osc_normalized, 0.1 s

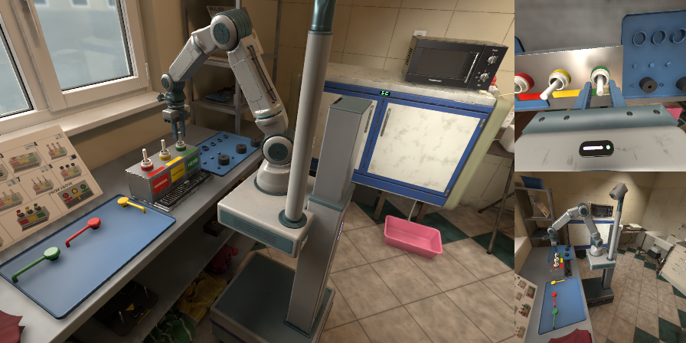R 517 22 995, 0 0 -100, 6 -100 0, 31. Base. Camera -289 777 1483, 41 -74 -52, -86 -51 5

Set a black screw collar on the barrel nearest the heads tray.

[0.000, -0.005, 0.036, 0.000, 0.000, 0.000, 0.44, 0.000, 0.000, 0.000]
